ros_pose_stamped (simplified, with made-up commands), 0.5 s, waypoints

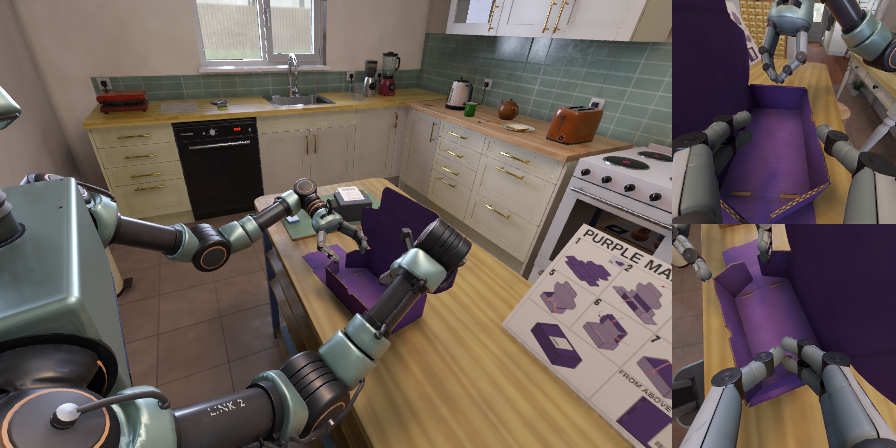R 641 -61 970, 17 53 -83, 94 -34 -3, 0, tips 0 -8 145, 12 5 147, -12 4 147. L 627 92 968, 0 -94 -33, -100 0 0, 71, tips 0 45 145, 12 -43 146, -12 -44 147. Base. Camera 193 -442 1473, 50 69 -52, 82 -58 3
right_pose: {position: {x: 0.6409, y: -0.0612, z: 0.9704}, orientation: {x: -0.784, y: -0.547, z: -0.232, w: 0.178}}
right_gripper: {position: 0.0000}
right_thumb: {thumb_x: 0.0000, thumb_y: -0.0077, thumb_z: 0.1453}
right_index: {index_x: 0.0115, index_y: 0.0047, index_z: 0.1469}
right_middle: {middle_x: -0.0115, middle_y: 0.0044, middle_z: 0.1468}
left_pose: {position: {x: 0.6267, y: 0.0924, z: 0.9684}, orientation: {x: 0.576, y: -0.578, z: 0.408, w: 0.409}}
left_gripper: {position: 0.0710}
left_thumb: {thumb_x: 0.0000, thumb_y: 0.0446, thumb_z: 0.1454}
left_index: {index_x: 0.0115, index_y: -0.0435, index_z: 0.1465}
left_middle: {middle_x: -0.0115, middle_y: -0.0435, middle_z: 0.1465}
base: {forward: 0.0000, left: 0.0000, turn_left: 0.000}

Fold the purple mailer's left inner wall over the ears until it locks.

right_pose: {position: {x: 0.6453, y: -0.0365, z: 0.9560}, orientation: {x: -0.491, y: -0.810, z: -0.289, w: 0.143}}
right_thumb: {thumb_x: 0.0000, thumb_y: 0.0144, thumb_z: 0.1326}
right_index: {index_x: 0.0115, index_y: -0.0138, index_z: 0.1373}
right_middle: {middle_x: -0.0115, middle_y: -0.0139, middle_z: 0.1373}
left_pose: {position: {x: 0.6308, y: 0.1615, z: 0.9536}, orientation: {x: 0.586, y: -0.585, z: 0.395, w: 0.398}}
left_gripper: {position: 0.0717}
left_thumb: {thumb_x: 0.0000, thumb_y: 0.0450, thumb_z: 0.1454}
left_index: {index_x: 0.0115, index_y: -0.0439, index_z: 0.1465}
left_middle: {middle_x: -0.0115, middle_y: -0.0439, middle_z: 0.1465}
